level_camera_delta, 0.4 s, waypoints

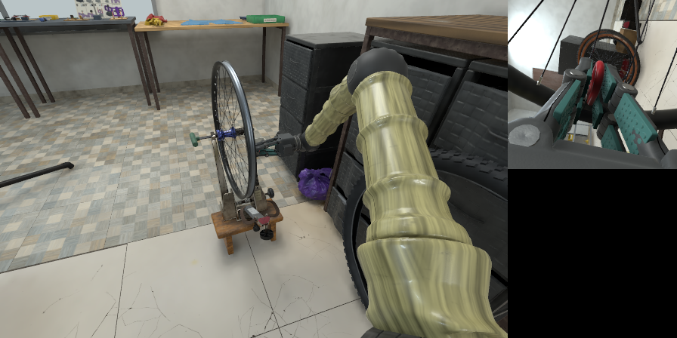R 12 488 802, -96 0 -29, 3 100 -9, 12. Base. Head -33 36. Camera 1040, 0 59 81, 100 0 0

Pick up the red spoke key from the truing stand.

R500501500500500500517 B500500501 E501500
